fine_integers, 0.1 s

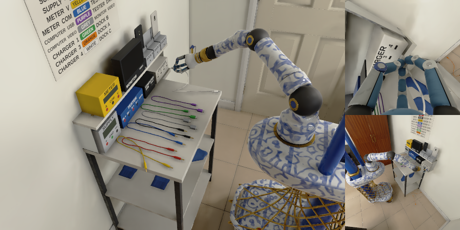R 732 -367 861, 86 5 -51, -51 -2 -86, 5, tips 0 -3 145, 13 7 146, -13 6 146. Base. Camera 180 912 1749, 31 -67 -67, -92 -38 -4
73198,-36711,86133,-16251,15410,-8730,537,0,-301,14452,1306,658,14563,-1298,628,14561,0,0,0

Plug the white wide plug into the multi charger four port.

74177,-37015,86279,-16009,15188,-9161,0,0,498,13952,-819,-148,13314,902,-72,13161,0,3,0
